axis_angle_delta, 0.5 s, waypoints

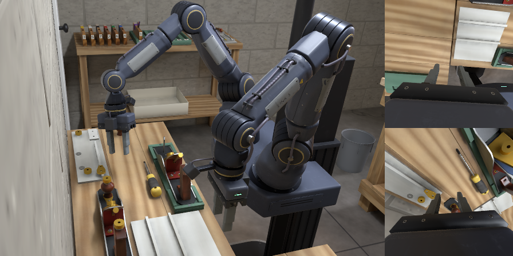R 518 -58 951, -2 27 -96, -80 58 17, 41. L 351 404 1030, 0 0 -100, 0 -100 0, 47. Base. Camera 651 1018 1612, -29 -83 -47, -95 30 6

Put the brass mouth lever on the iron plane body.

right position: 6.0 0.0 -2.6; rotation: -0.39 -0.15 0.91 37.3
left position: 0.0 0.0 0.0; rotation: -0.53 0.83 -0.18 0.1
base: 0.0 0.0 0.0
